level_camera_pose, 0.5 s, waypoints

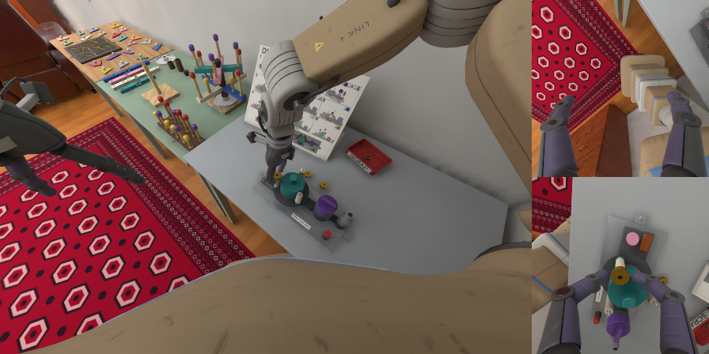R 25 449 293, 0 100 1, 49 -1 87, 32, tips 0 -25 146, 0 24 146. L -307 259 153, 0 100 0, 99 0 15, 126, tips 0 75 146, 0 -74 147. Base. Camera 567, -2 84 54, 100 2 0
R506612323500600501549499587032t500500500i500500500 L423565288500600500599500515126t500500500i500500500 B500500500

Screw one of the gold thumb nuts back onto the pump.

R506613323500600501510499599031
